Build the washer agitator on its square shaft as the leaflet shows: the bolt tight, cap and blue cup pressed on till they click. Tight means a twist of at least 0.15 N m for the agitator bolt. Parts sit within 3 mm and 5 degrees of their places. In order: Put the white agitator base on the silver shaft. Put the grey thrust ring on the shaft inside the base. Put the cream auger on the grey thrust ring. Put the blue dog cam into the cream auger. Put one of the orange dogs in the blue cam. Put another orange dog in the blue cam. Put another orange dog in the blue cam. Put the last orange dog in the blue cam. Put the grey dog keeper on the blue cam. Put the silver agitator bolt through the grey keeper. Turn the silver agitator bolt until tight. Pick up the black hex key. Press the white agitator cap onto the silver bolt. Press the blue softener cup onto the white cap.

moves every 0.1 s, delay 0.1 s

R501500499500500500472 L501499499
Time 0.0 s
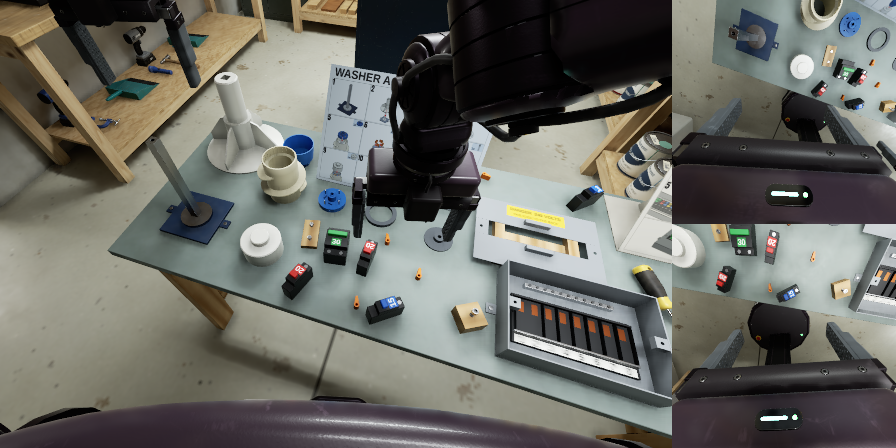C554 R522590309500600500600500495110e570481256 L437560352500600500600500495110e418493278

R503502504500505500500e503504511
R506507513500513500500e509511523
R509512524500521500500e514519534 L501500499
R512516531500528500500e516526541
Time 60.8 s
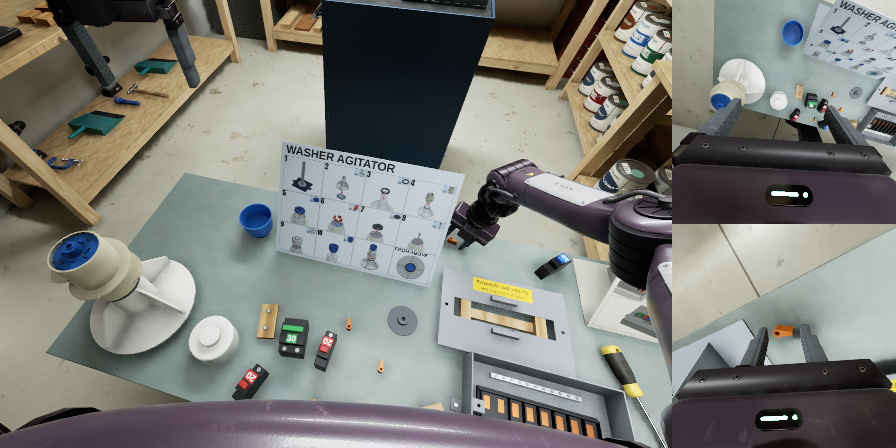C555 R581685366485598511579519441042e591574294 L436560351500600500600500495110e417493277

hold
R499498498500500500460
R499498498500500500460
R500499499500500500460
R500499499500500500462
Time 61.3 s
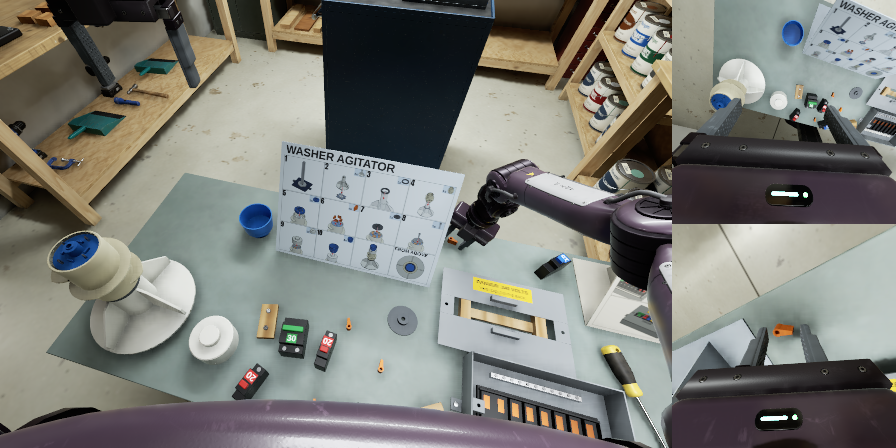C555 R581685366485598511579519441038e592574294 L436560351500600500600500495110e417493277

hold
hold
R501497497 L499502498500501500500
R506485494 L496515497500504500500
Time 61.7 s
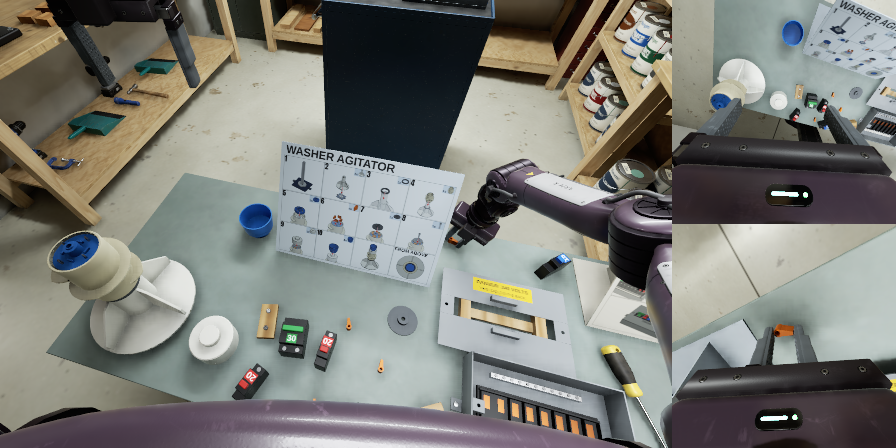C555 R581685366485598511579519441026e591574294 L436560351500600500600500495110e417493277

R513471491e522479494 L491530496500508500500
R520461487e529471487 L486544495500512500500
R523454484 L484552495501514500500
R516446488 L483555495501515500500
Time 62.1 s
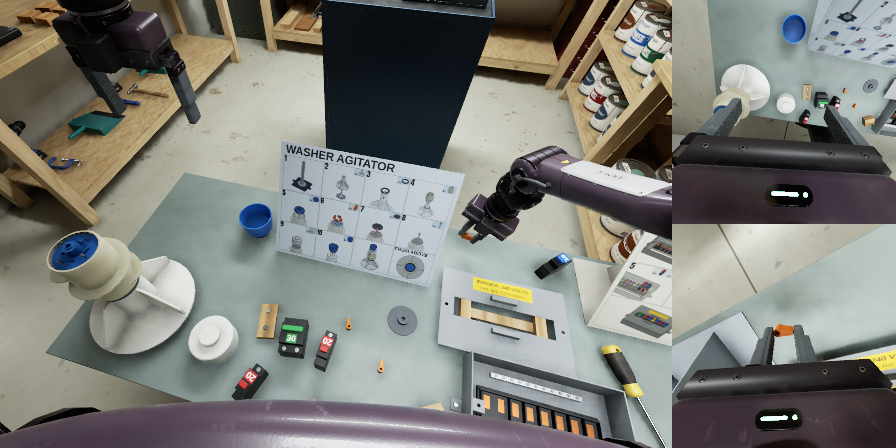C555 R588672362485598512579519441026e602565290 L432575350500600499598500480110e409497278

R505440495 L484555495500515500500
R499437499e509471493 L484553495500515499500e477532511
R498437499e505471495 L485549495501514499500e475538510
R492437497e503473495 L487541496501511500500e480535508
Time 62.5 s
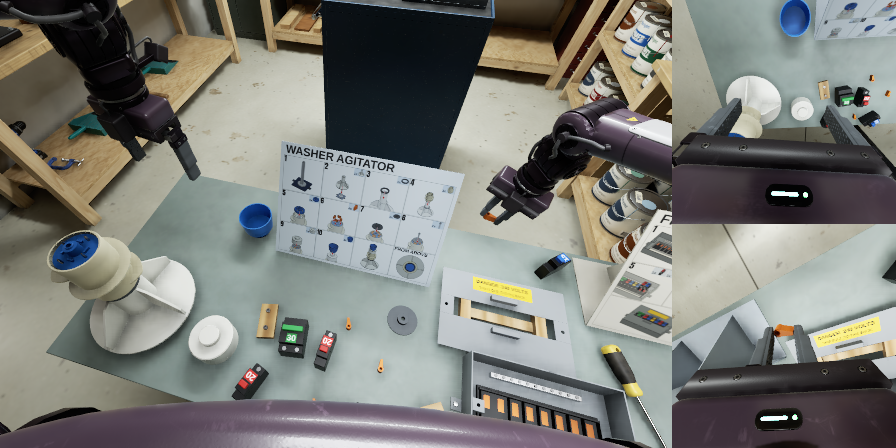C555 R591645360485598512579519441026e611552282 L425599349500600500591499458110e398509281

R485440495500499500500e501477496 L489533496500509500500e487528507
R480453493500494499500e498482500 L492524496500507500500e494518506
R476469491500488498500e494485504 L495517497501505500500
R466478489501479496500 L498509499
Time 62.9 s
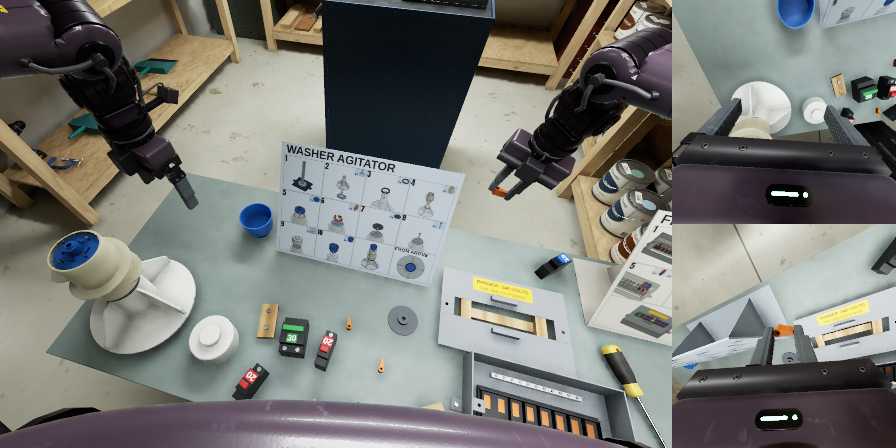C555 R584623358486598512582518446026e614541279 L421613348500600500584500446110e391521283

R457482487502472495500
R449487484502467494500e484487514
R444491482502465494500e479480516 L500499498
R443493481502464495500e475481518
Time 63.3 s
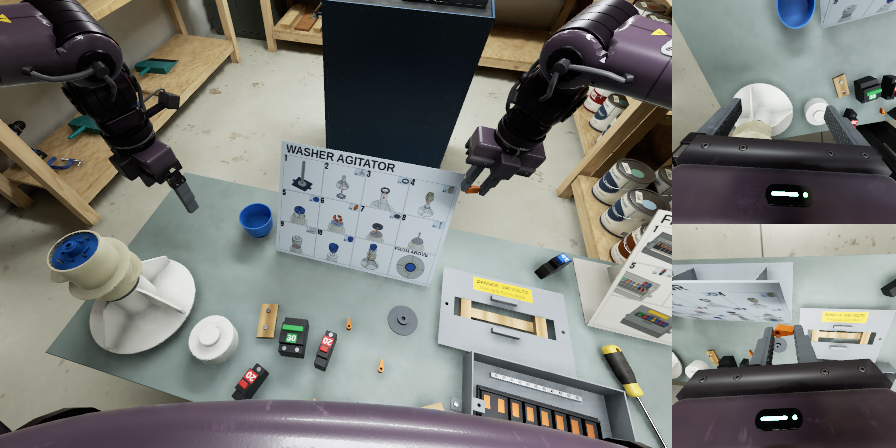C555 R564616352490599509599511488026e610535282 L421615348500600500584500446110e390522282

R443493481501463495500e472484519
R444494481500464495500
R444494482500464496500
R444494481500463496500
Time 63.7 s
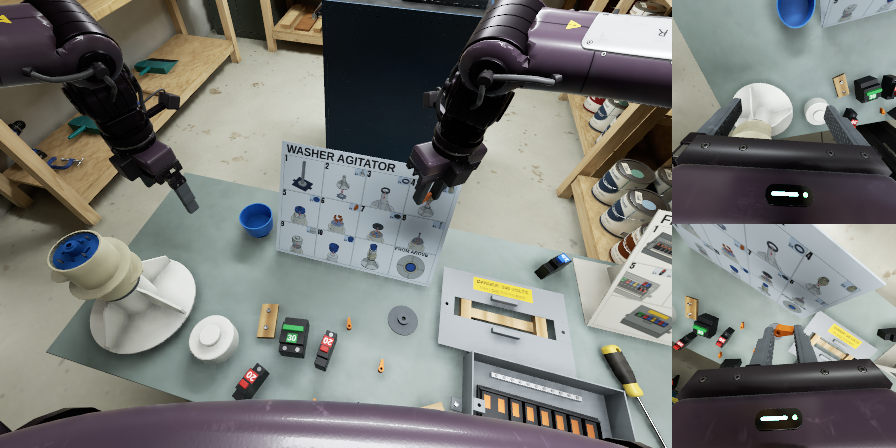C555 R539613344494600505590503543026e598528290 L421615348500600500584500446110e390522282

R444494481500464496500e456487518
R446494481500465497500e454487515
R449494483499467497500e454490512
R456495485499471498500e458493508
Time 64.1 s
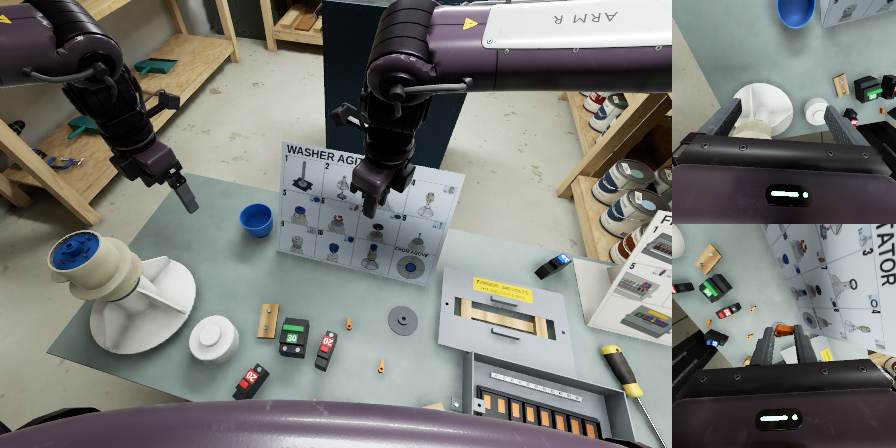C555 R514611336498600502553499584026e580522297 L421615348501600500584500446110e391522282

R463496487499476499500
R473496490499482499500
R482496493500487499500
R492498496500493500500
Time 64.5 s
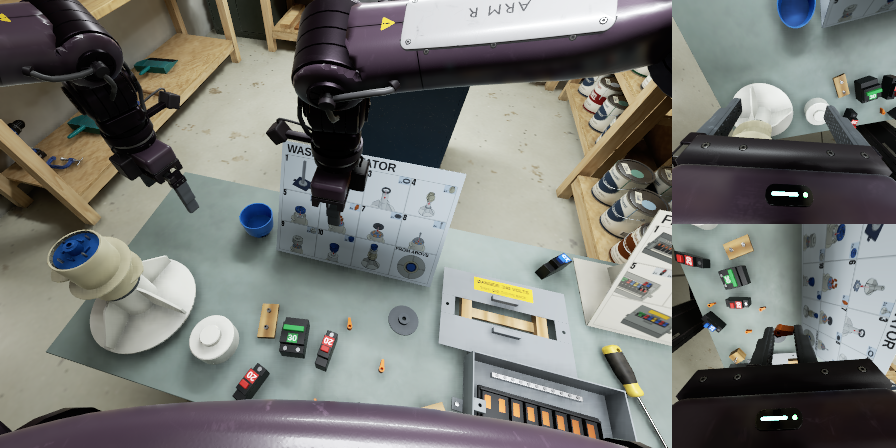C555 R499609332500600500522500598026e565519299 L421615348501600500584500446110e391522282

R499499498
hold
R501500499
hold
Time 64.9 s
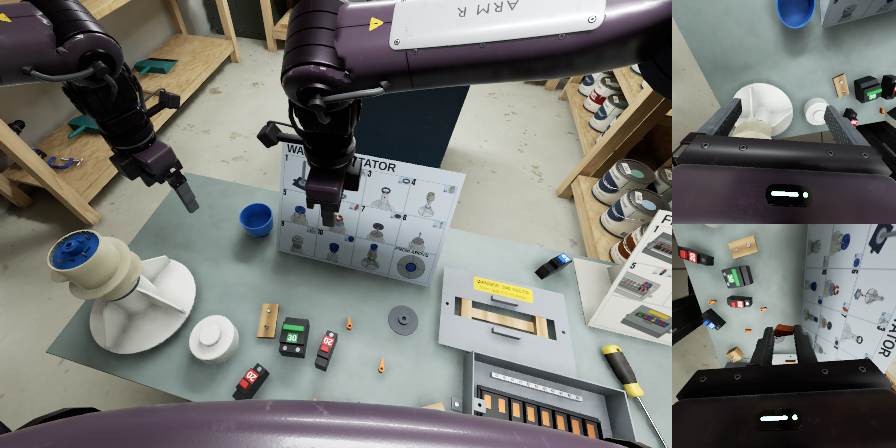C555 R498609331500600500518500598026e563518300 L421615348500600500584500446110e391522282

hold
L501498498
R503500499
hold
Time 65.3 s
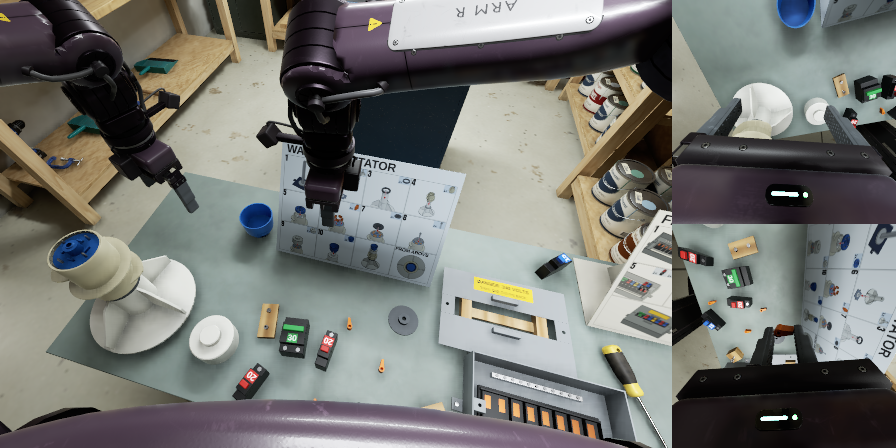C555 R498609331500600500519500598026e563519300 L421614348501600500584500446110e391522282

L501499498
hold
hold
B500501500
B499506499
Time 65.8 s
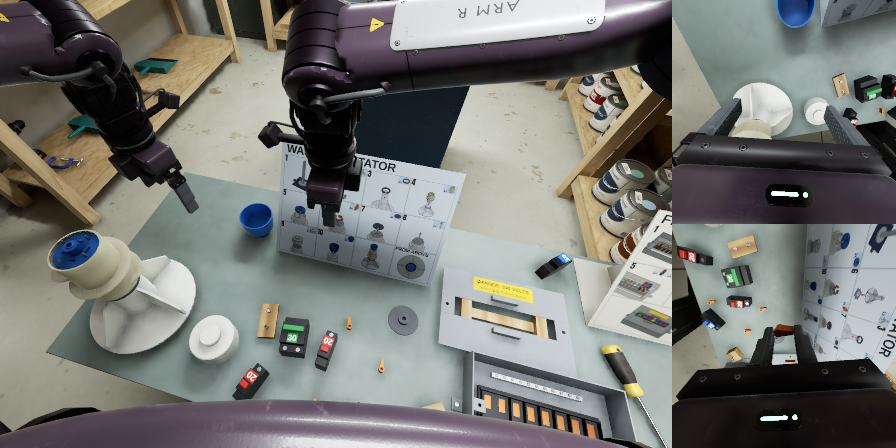C555 R498609331500600500519500598026e563519300 L421614347501600500584500446110e391522282

B499512499
B498518499
L498500499500500500500 B497524499
B496530498
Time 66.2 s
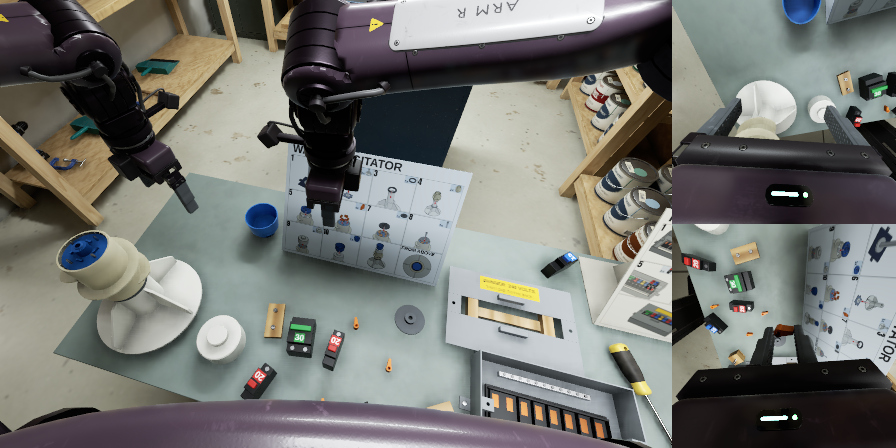C555 R497609331500600500519500598026e562519300 L421614347500600500584500446110e389522282

R499499498 B496535497
B496539497
B495543497
B494547496
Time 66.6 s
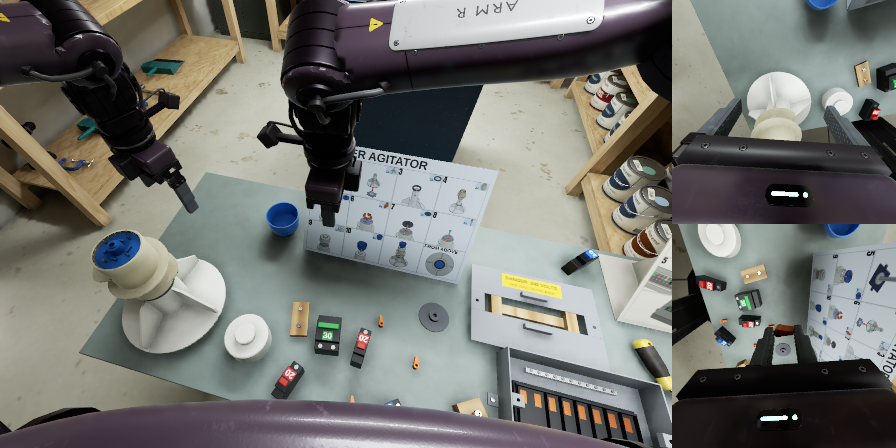C555 R498609331500600500519500598026e565519300 L421614347500600500584500446110e393522282

B494551496
B494554496
B494556496
B493557496
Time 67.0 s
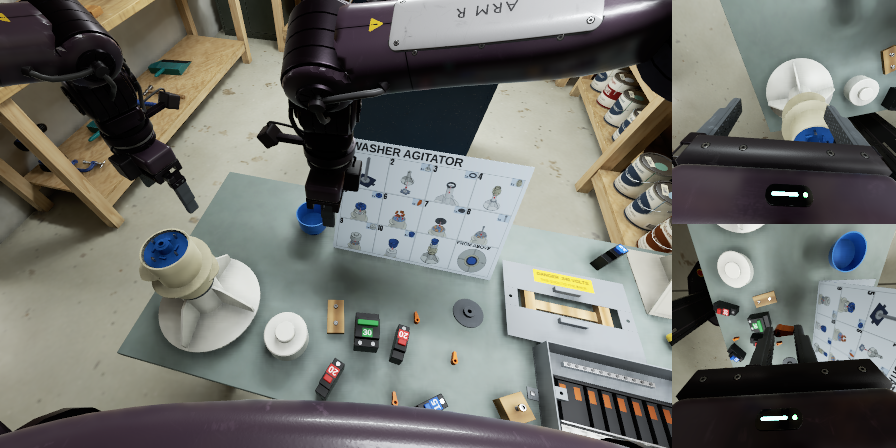C555 R498609331500600500519500598026e565519300 L421614347500600500584500446110e393522282

B493558496
B493558495
B494558495
B494557496
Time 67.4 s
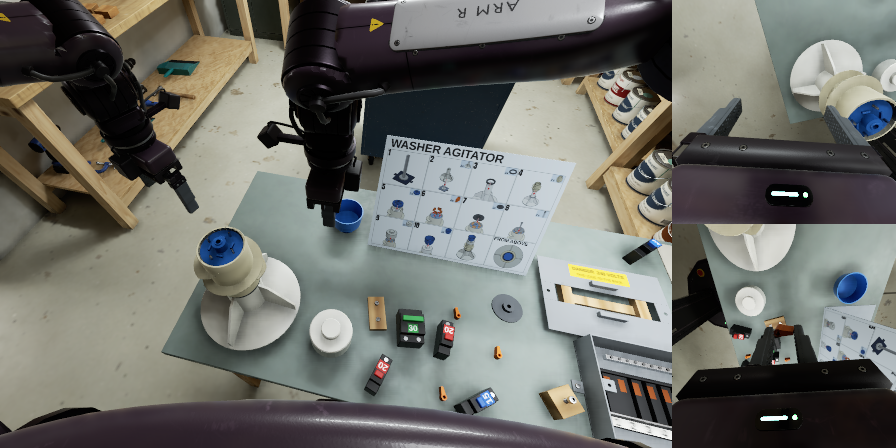C555 R498609331500600500519500598026e566519300 L421614347500600500584500446110e394522282

B494555496
B494552496
B494549496
B494546497
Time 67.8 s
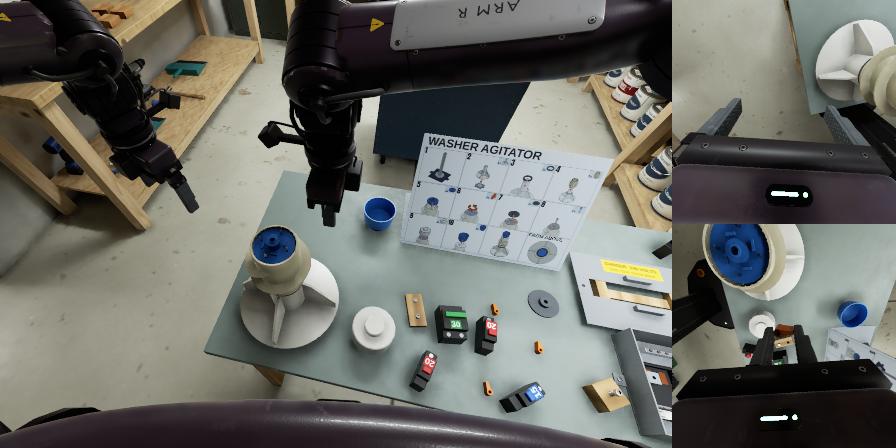C555 R498609331500600500519500598026e566519300 L421615347500600500584500446110e394522282

B495542497
B496537497
B496533497
B496528498
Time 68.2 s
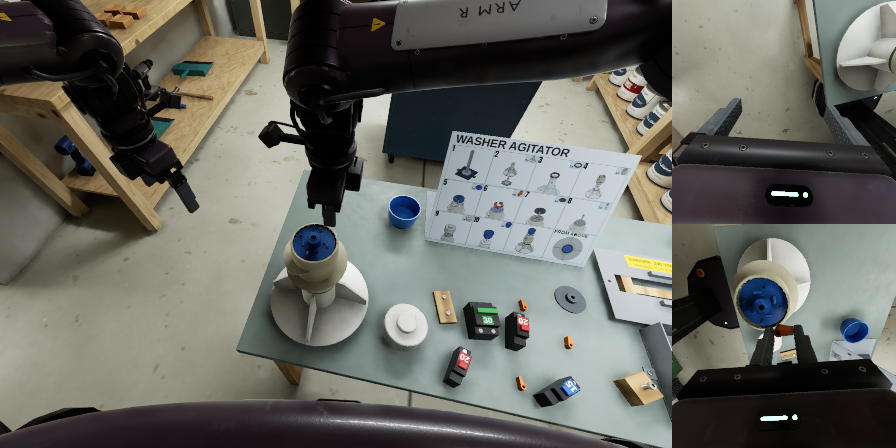C554 R498609331500600500519500598026e564519300 L422614348500600500584500446110e392522283

B497521499
B498515499
B499510499
hold
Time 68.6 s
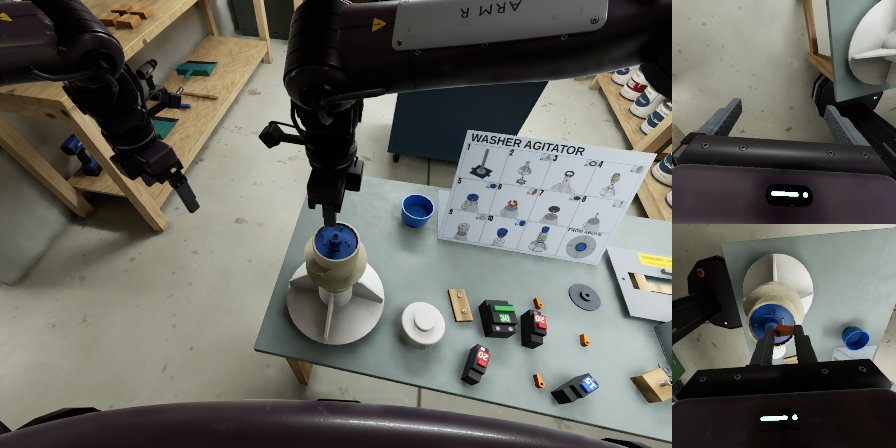C555 R499609331500600500519500598026e565519300 L422614348500600500584500446110e392522283

hold
hold
hold
hold
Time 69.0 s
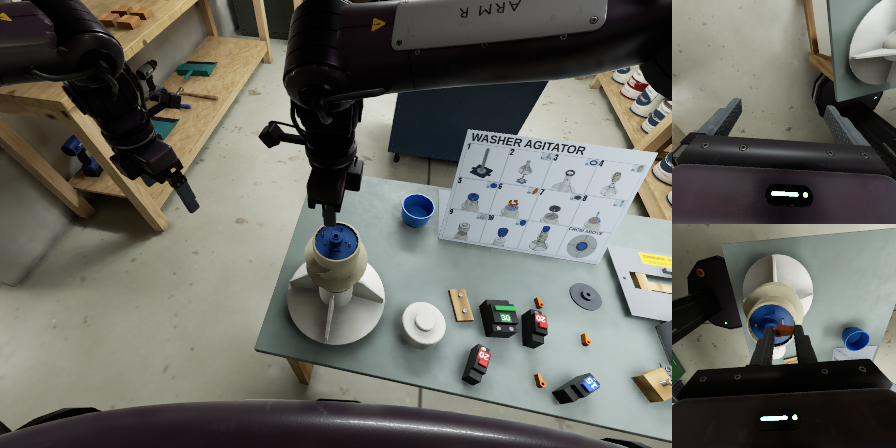C555 R498609331500600500519500598026e563519299 L421614347500600500584500446110e391522282

hold
hold
hold
hold
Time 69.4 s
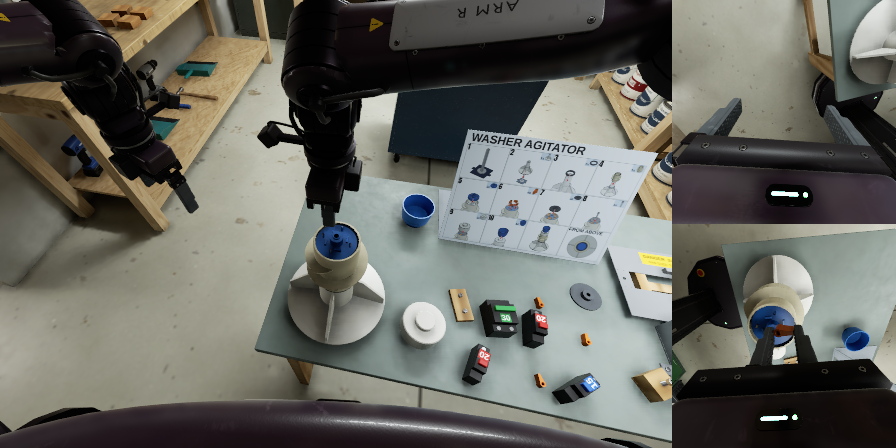C555 R498609331500600500519500598026e563519300 L421615347500600500584500446110e391522282

R507504500500501500500
R512507501500502500500
R509505500
hold
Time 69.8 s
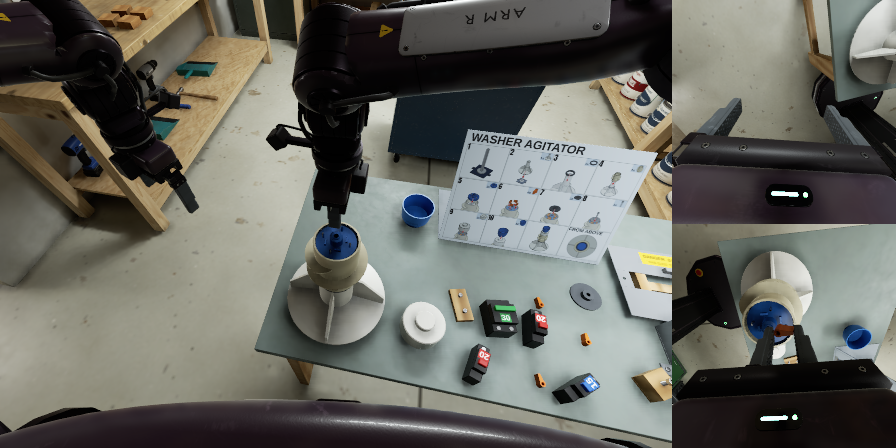C555 R501611332500600500520500598026e565520300 L421614347500600500584500446110e391522282

hold
hold
hold
R510502489493499503500
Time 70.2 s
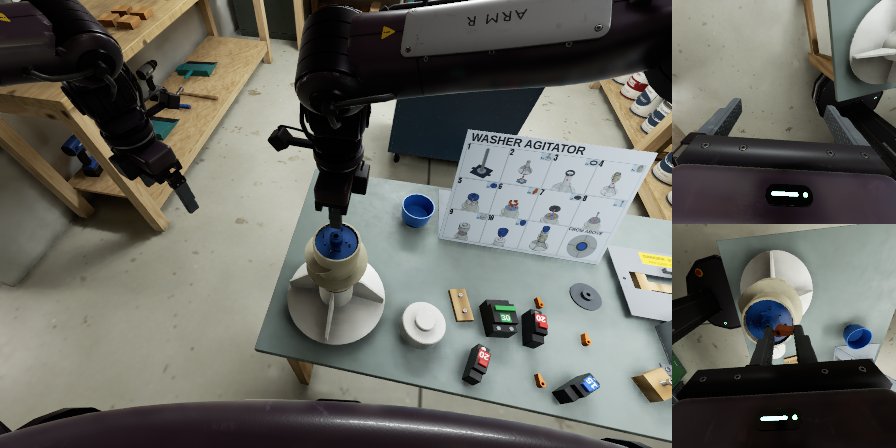C555 R501611332500600500520500598026e565520300 L421614347500600500584500446110e391522282

R518504480486498504500
R517507482487499504500
R511509488492500502500
R505510493496500501500
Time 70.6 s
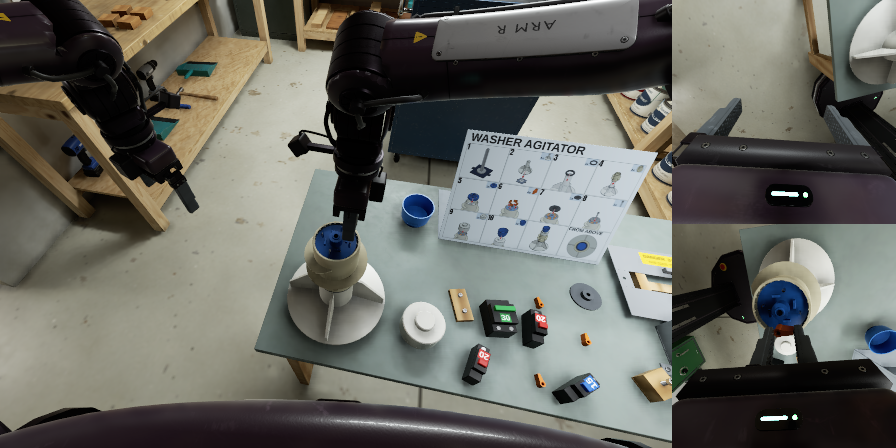C555 R506614326495599484518517597026e571523300 L421614347500600500584500446110e390522282

R501510497
R500509499
R501508499
R502505499
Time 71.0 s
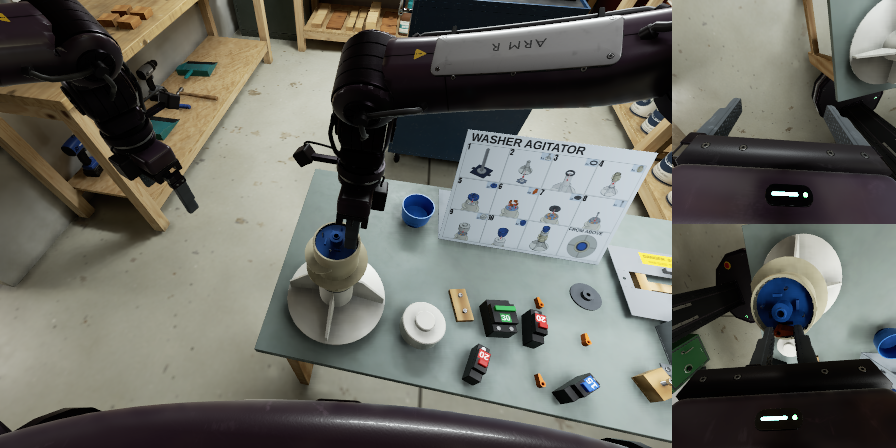C555 R507618325495598482518519596026e572526301 L421615347500600500584500446110e391522282

hold
hold
hold
R501500499
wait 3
R501499499
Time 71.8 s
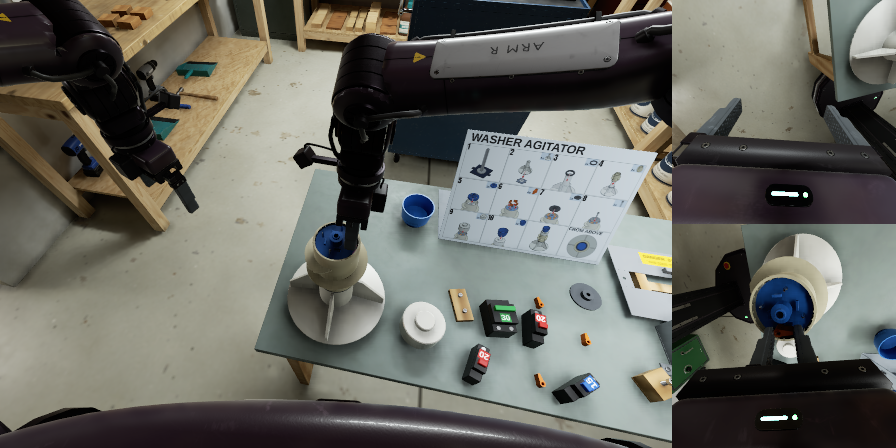C555 R507619325495598482518519597026e572526301 L421614348500600500584500446110e391522282

hold
hold
hold
R501500499500500500513
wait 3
R502501499
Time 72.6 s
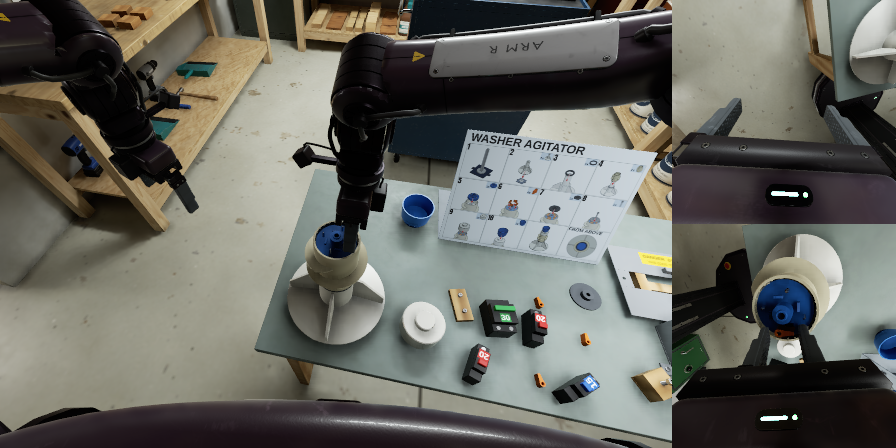C554 R507619325495598482518519597038e572526302 L421614348500600500584500446110e391522283

hold
R502497499
R504483499e500487495
R509473495501499500500e504476489
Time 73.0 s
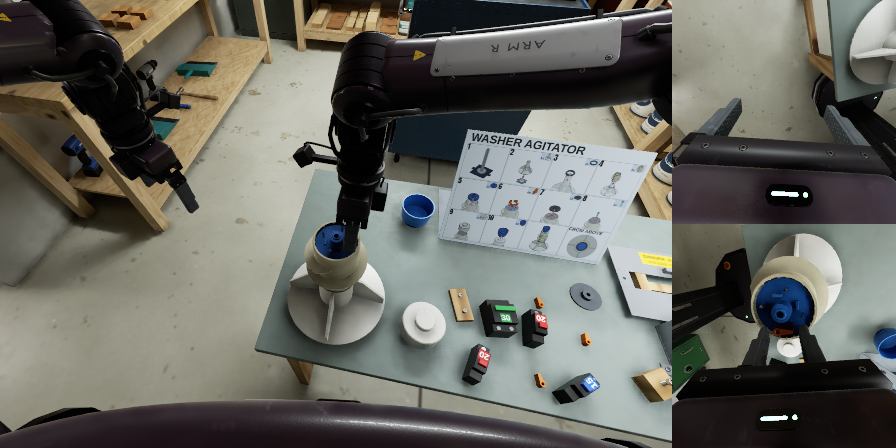C555 R507617325495598482518519596039e572526301 L421615348500600500584500446110e391522282

R526488486502498500500e521485487
R543509478502498500500e538500487
R551522476502497500500e544508486
R552528476502496500500e544515485
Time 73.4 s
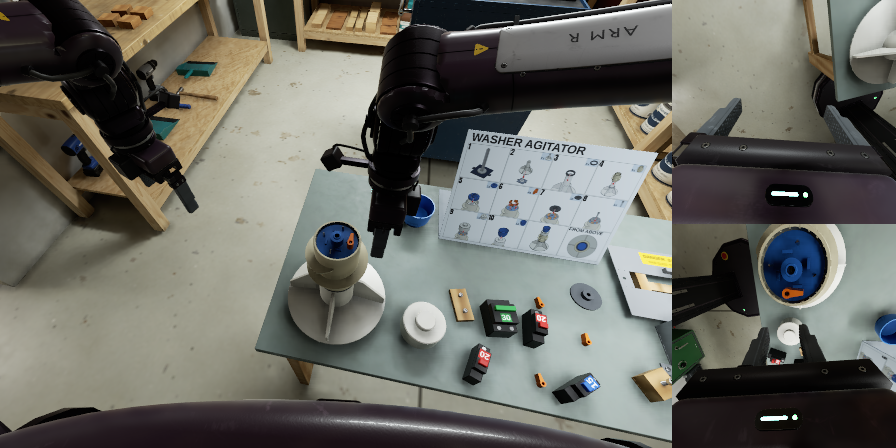C555 R518614320496599484516516597039e583520295 L421614347500600500584500446110e391522282

R551530476502496500500
R550529476503497499500
R549528476503497499500
R549528475503497500500
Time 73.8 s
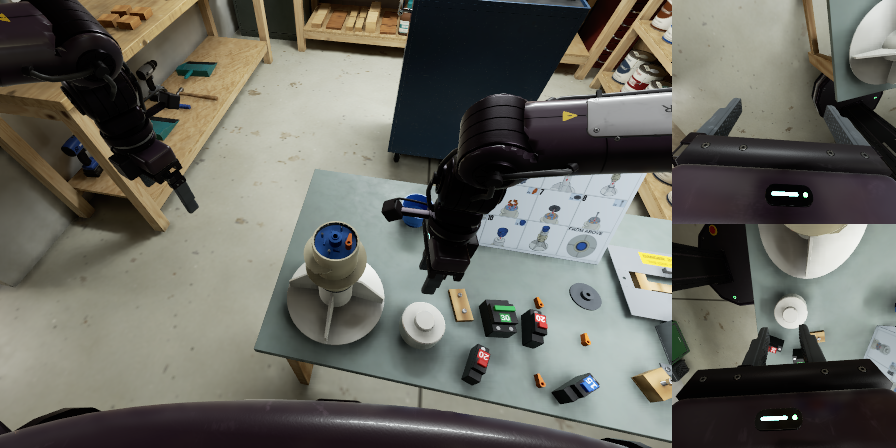C555 R540627309496599488511513599039e602527286 L421614347500600500584500446110e390522282

R550529476503496500500e540527464
R550529476503496499500e537534460
R550529476502497499500e534535453
R550528476502497499500e529533446
